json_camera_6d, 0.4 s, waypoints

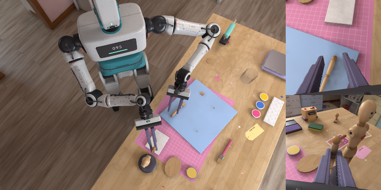R 56 275 956, 21 97 11, -97 22 -5, 12. L 192 97 1168, -11 80 59, -96 -24 15, 44. Base. Camera 1208, -5 -38 -92
{"right": {"position": [0.056, 0.275, 0.956], "rotation": [0.071, 0.099, -0.993, -0.975, 0.218, -0.048], "gripper": 0.012}, "left": {"position": [0.192, 0.097, 1.168], "rotation": [-0.266, 0.551, -0.791, -0.958, -0.245, 0.151], "gripper": 0.044}, "base": [0.000, 0.000, 0.000]}

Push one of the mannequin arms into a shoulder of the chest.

{"right": {"position": [0.050, 0.279, 0.951], "rotation": [0.061, 0.102, -0.993, -0.972, 0.234, -0.036], "gripper": 0.000}, "left": {"position": [0.192, 0.097, 1.168], "rotation": [-0.265, 0.552, -0.790, -0.958, -0.245, 0.150], "gripper": 0.044}, "base": [0.000, 0.000, 0.000]}
